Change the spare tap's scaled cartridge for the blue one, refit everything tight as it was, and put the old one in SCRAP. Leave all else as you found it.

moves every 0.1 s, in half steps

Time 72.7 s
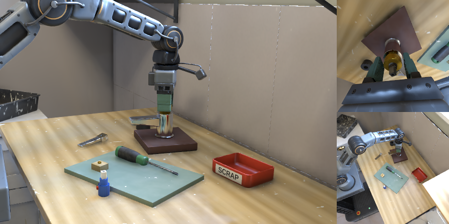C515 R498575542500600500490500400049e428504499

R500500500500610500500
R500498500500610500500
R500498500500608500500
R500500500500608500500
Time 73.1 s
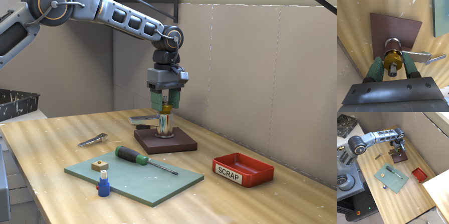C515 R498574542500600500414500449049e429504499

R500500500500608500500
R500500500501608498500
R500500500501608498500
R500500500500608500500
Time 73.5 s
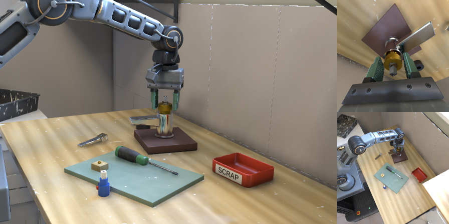C515 R498575542500600500402500519049e428503499

R500500500500602500500
R500500500500562500500
R500500500500522500500
hold
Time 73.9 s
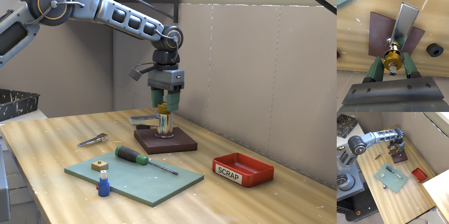C515 R498575542500600500430500571049e428504499

R500500500500498500483
hold
hold
hold
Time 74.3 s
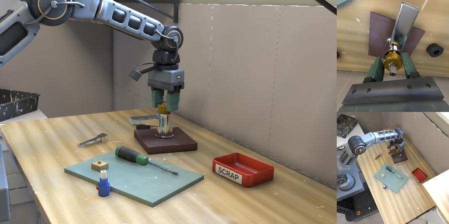C515 R498575542500600500429500571042e428504499

hold
hold
R500500500500494500500
R500500500500454500492
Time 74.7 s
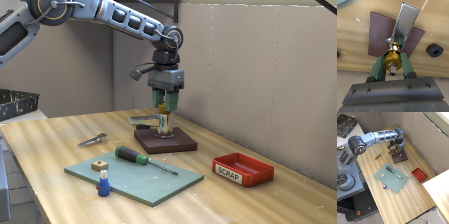C515 R498575542500600500428500569039e428504499

R500500500500412500500
R500498500500394500500
R501498498500392500500
R501498498500392500500
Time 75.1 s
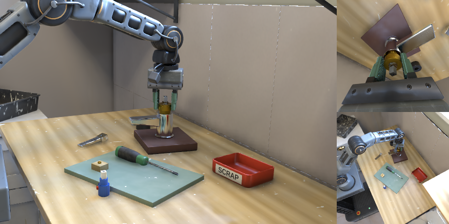C515 R498575542500600500400500502039e428503499

R501498498500392500500
R501498498500392500500
R501498498500390500500
R501498498500390500500
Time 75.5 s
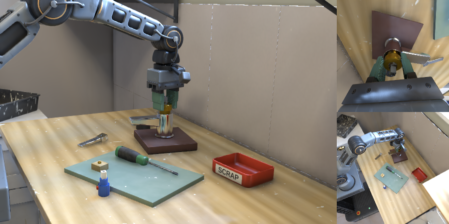C515 R498574542500600500431500428039e428503499

R500496500500392500500
R500496500500392500500
R500496500500390500500
R500496500500390500500
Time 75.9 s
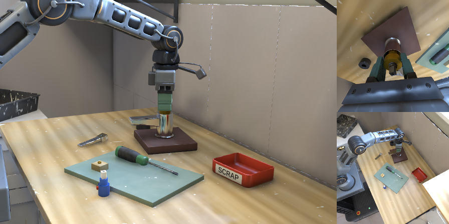C515 R498574542500600500507500400039e428503499

R501496498500392500500
R500496500500392500500
R500496500500392500500
R500496500500390500500
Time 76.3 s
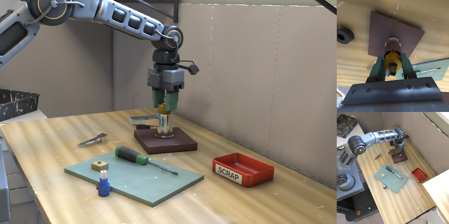C515 R498574542500600500572500430039e428503499

R500494500500390500500
R500494500500392500500
R500494500500392500500
R500498500500390500500
